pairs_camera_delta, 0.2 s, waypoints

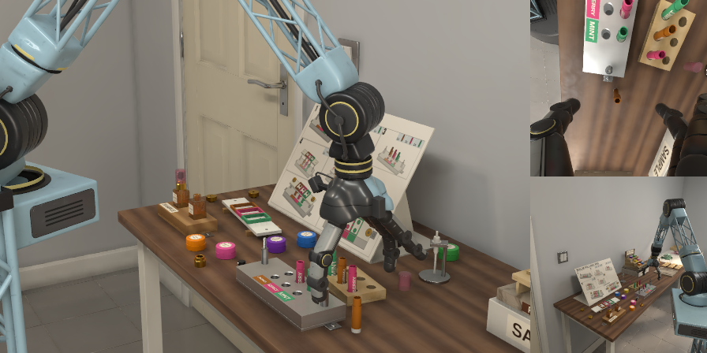R 151 162 1330, 6 94 33, 81 -24 54, 131, tips 0 -79 176, 30 124 157, 0 75 179, -30 121 160. Base. Camera 1452, 0 -96 -30

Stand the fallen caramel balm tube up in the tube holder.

position x=+0 y=+8 z=+2 rotation rx=+0.0 ry=+0.1 rz=-0.2 grip=-15 thumb thumb_x=+0 thumb_y=+6 thumb_z=+0 index index_x=+0 index_y=+0 index_z=+1 middle middle_x=+0 middle_y=-10 middle_z=+0 ring ring_x=+0 ring_y=+5 ring_z=-5 | base forward=+0 left=+0 turn_left=+0.0
